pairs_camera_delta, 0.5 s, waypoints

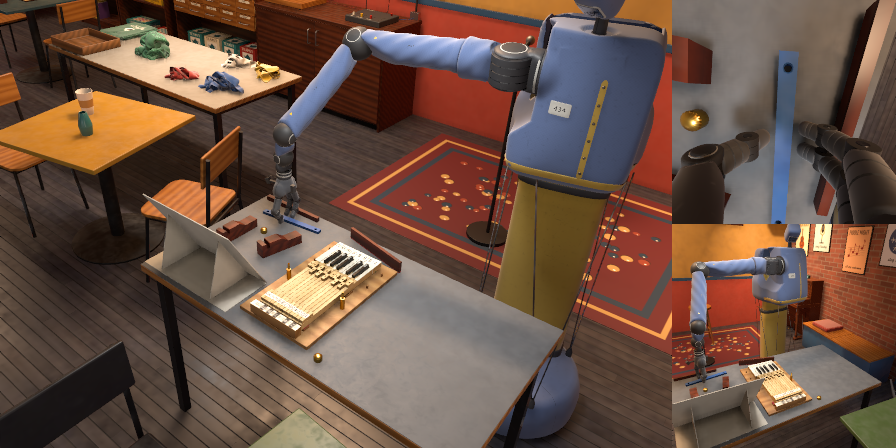R -203 -34 2360, -2 83 55, 53 -46 71, 35, tips 0 -30 176, 15 28 178, -15 28 178. Base. Camera 1293, 2 -84 -55

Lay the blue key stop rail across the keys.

position x=+0 y=+0 z=+0 rotation rx=-0.4 ry=+0.2 rz=-0.3 grip=-10 thumb thumb_x=+0 thumb_y=+4 thumb_z=+0 index index_x=+0 index_y=-5 index_z=+0 middle middle_x=+0 middle_y=-6 middle_z=+0 | base forward=+0 left=+0 turn_left=+0.0
